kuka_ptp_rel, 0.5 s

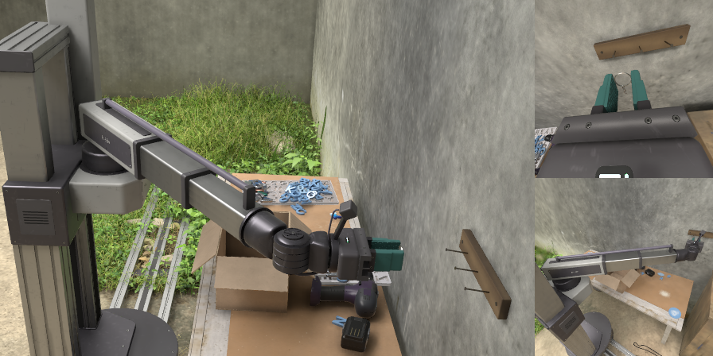R joints 52 179 179 90 -52 -90, 697 -600 452, 100 -1 0, -1 -100 0, 24. Torso joints 533. Base. Camera 443 -1541 1045, 2 90 -43, 100 -1 4

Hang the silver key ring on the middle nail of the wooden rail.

PTP_REL {A1 -0.03, A2 -0.4, A3 -0.4, A4 0.16, A5 0.03, A6 -0.15}
GRIP(13.6)
SET_base({forward -0.2, left -32.7, turn_left 0.00})
